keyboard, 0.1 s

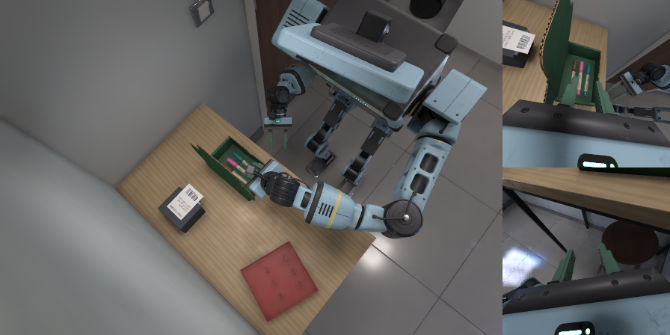R -19 1295 574, -3 57 -82, -100 0 4, 44. L -102 1048 385, -49 66 56, 69 -9 71, 29. Base. Camera 2040, -9 93 35, 99 10 0

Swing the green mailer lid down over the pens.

L> a1 r9 s19 j2
